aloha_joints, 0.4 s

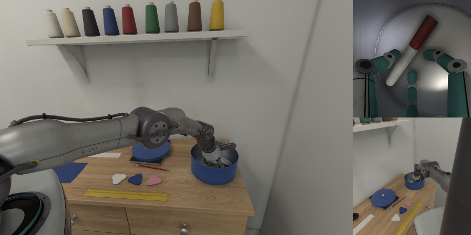R joints -3 90 32 29 168, 674 36 26, 48 3 -88, -84 -26 -47, 36, tips 0 -25 123, 22 12 123, -21 12 123. Torso joints 756. Camera 184 -310 494, 57 72 -39, 77 -63 -3
[-0.057, 1.568, 0.557, 0.511, 2.925, 0.31, 0.000, -0.025, 0.123, 0.022, 0.012, 0.123, -0.021, 0.012, 0.123, 0.756]

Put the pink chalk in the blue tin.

[-0.058, 1.392, 0.748, 0.498, 2.920, 0.32, 0.000, -0.028, 0.123, 0.024, 0.014, 0.123, -0.024, 0.014, 0.123, 0.756]
